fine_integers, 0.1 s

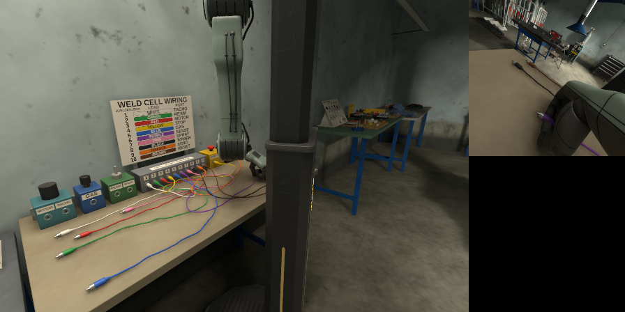R 74 -372 -3, -3 -14 -99, -99 17 0, 3, tips 22 39 128, 24 70 130, 8 53 90, -13 48 79. Base. Camera -198 664 458, 36 -88 -30, -93 -37 -3
7415,-37151,-333,19518,-23125,1424,306,2235,3920,12800,2440,7008,13022,808,5264,8951,-1334,4837,7940,0,0,0

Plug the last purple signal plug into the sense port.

7439,-37092,-511,19547,-23130,1407,0,2435,5220,12200,2740,5808,12322,808,5164,8551,-1334,4837,7540,-2,0,0
